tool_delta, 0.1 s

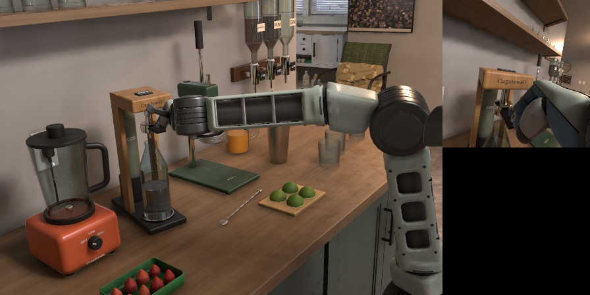R -177 334 1146, -57 67 47, 15 -47 87, 0, tips 18 37 68, 15 40 104, 5 37 63, -9 34 56, -19 32 50. Camera 634, -2 33 94, 100 5 0

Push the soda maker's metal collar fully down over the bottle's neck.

R493494509500500500500t500501500i499501500m500500500r500500500l500500501
